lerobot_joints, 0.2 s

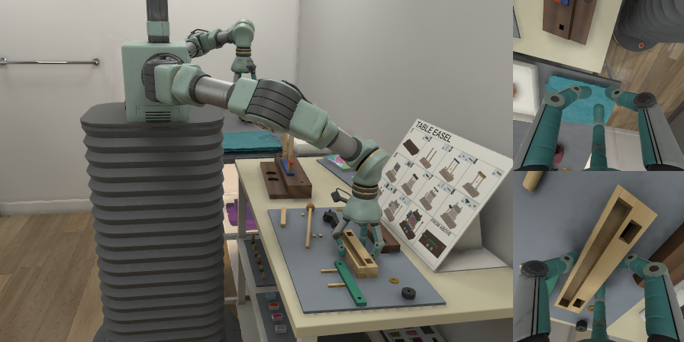R joints 91 55 -122 78 117 -70 41, 509 -449 27, 0 0 -100, 100 -3 0, 54, tips 0 -40 147, 27 18 145, -27 18 146. L joints 113 76 -93 133 -117 126 -121, 318 349 281, 0 0 -100, -70 -71 0, 24, tips 0 20 147, 18 -10 147, -18 -10 146. Torso joints 391. Base. Camera 98 -1361 571, 15 93 -33, 99 -16 2
{"right_j1.pos": 90.8, "right_j2.pos": 55.4, "right_j3.pos": -122.1, "right_j4.pos": 77.7, "right_j5.pos": 117.1, "right_j6.pos": -69.7, "right_j7.pos": 41.1, "right_grip.pos": 38, "right_thumb_x.pos": 0.0, "right_thumb_y.pos": -40.0, "right_thumb_z.pos": 146.6, "right_index_x.pos": 27.0, "right_index_y.pos": 18.2, "right_index_z.pos": 145.3, "right_middle_x.pos": -26.7, "right_middle_y.pos": 18.4, "right_middle_z.pos": 145.5, "left_j1.pos": 112.8, "left_j2.pos": 76.3, "left_j3.pos": -92.5, "left_j4.pos": 133.0, "left_j5.pos": -116.8, "left_j6.pos": 125.6, "left_j7.pos": -120.7, "left_grip.pos": 17, "left_thumb_x.pos": 0.0, "left_thumb_y.pos": 19.9, "left_thumb_z.pos": 146.6, "left_index_x.pos": 17.9, "left_index_y.pos": -10.1, "left_index_z.pos": 146.9, "left_middle_x.pos": -17.8, "left_middle_y.pos": -9.7, "left_middle_z.pos": 146.5, "t1.pos": 391.1, "forward.pos": 0.0, "left.pos": 0.0, "turn_left.pos": 0.0}

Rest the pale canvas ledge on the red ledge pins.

{"right_j1.pos": 91.2, "right_j2.pos": 55.6, "right_j3.pos": -122.2, "right_j4.pos": 77.9, "right_j5.pos": 117.2, "right_j6.pos": -70.0, "right_j7.pos": 41.3, "right_grip.pos": 27, "right_thumb_x.pos": 0.0, "right_thumb_y.pos": -25.0, "right_thumb_z.pos": 143.1, "right_index_x.pos": 23.0, "right_index_y.pos": 7.2, "right_index_z.pos": 142.3, "right_middle_x.pos": -22.7, "right_middle_y.pos": 6.5, "right_middle_z.pos": 142.4, "left_j1.pos": 112.8, "left_j2.pos": 76.3, "left_j3.pos": -92.5, "left_j4.pos": 132.9, "left_j5.pos": -116.7, "left_j6.pos": 125.5, "left_j7.pos": -120.7, "left_grip.pos": 17, "left_thumb_x.pos": 0.0, "left_thumb_y.pos": 19.6, "left_thumb_z.pos": 146.5, "left_index_x.pos": 18.4, "left_index_y.pos": -9.4, "left_index_z.pos": 147.0, "left_middle_x.pos": -17.9, "left_middle_y.pos": -9.8, "left_middle_z.pos": 146.4, "t1.pos": 391.1, "forward.pos": 0.0, "left.pos": 0.0, "turn_left.pos": 0.0}
